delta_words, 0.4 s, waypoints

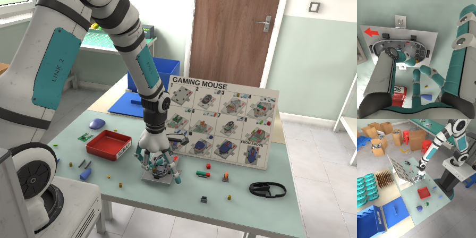R -43 616 738, 0 100 0, -88 0 -48, 16, tips 0 -16 133, 108 -35 133, 9 13 132, -9 13 132, -104 -34 137. Base. Camera 659, 3 50 87, 100 -7 0

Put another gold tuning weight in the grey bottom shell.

R up 13 tipaway 0t500500500i504498496m500500500r501499500l491498492 B500500500
